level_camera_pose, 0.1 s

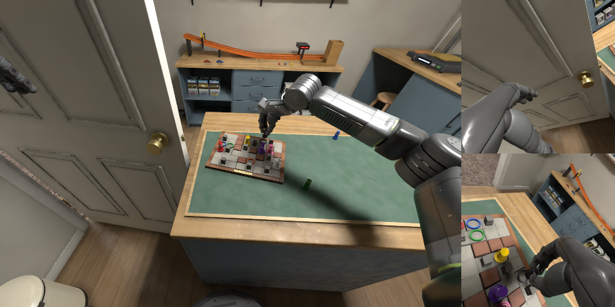R 139 392 521, 0 100 0, -35 0 94, 5, tips 15 36 124, 24 57 125, 6 55 125, -10 43 56, -22 41 51. L -372 141 257, 0 100 0, 14 0 -99, 96, tips 15 12 123, 21 -106 124, 4 -106 125, -13 -107 122, -28 -104 102. Base. Camera 1330, 1 70 71, 100 -1 0
R535598380500600500465500594005t500500500i500500500m500500500r500500500l500500500 L407535314500600500514500401096t500500500i500500500m500500500r500500500l500500500 B500500500

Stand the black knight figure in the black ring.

R534601381501600500464500593000t500511496i499494498m500494497l501500501
